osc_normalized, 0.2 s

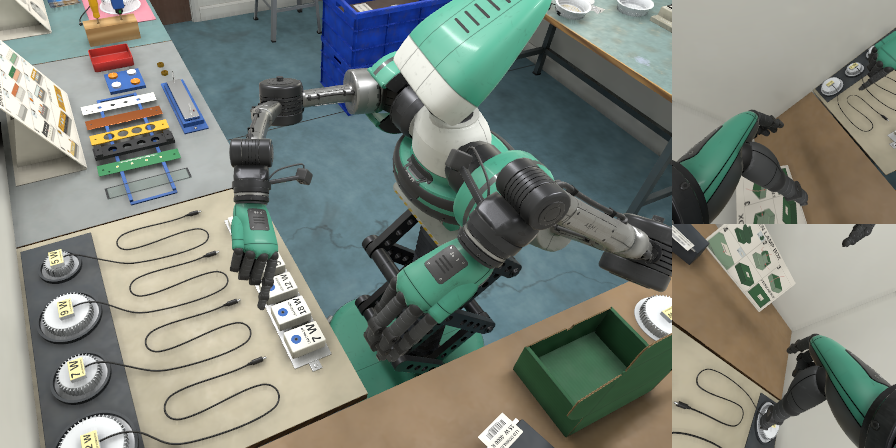R 555 164 322, 36 14 -92, 3 99 16, 72, tips 15 -12 123, 15 105 124, 6 43 75, -10 40 66, -21 39 60. L 426 441 505, 0 0 -100, -100 0 0, 96, tips 15 12 123, 21 -106 124, 4 -106 125, -13 -107 122, -28 -104 102. Base. Camera 709 743 1089, -33 -61 -72, -90 43 5

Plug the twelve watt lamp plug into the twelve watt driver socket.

[-0.051, -0.136, -0.020, -0.086, 0.185, 0.006, -0.50, 0.000, 0.000, 0.000, 0.000, 0.000, 0.000, 0.000, 0.000, 0.000, 0.000, 0.000, 0.000, 0.000, 0.000, 0.000, 0.000, 0.000, 0.000, 0.000, 0.000, 0.000, -1.00, 0.000, 0.000, 0.000, 0.000, 0.000, 0.000, 0.000, 0.000, 0.000, 0.000, 0.000, 0.000, 0.000, 0.000, 0.000, 0.000, 0.000, 0.000]
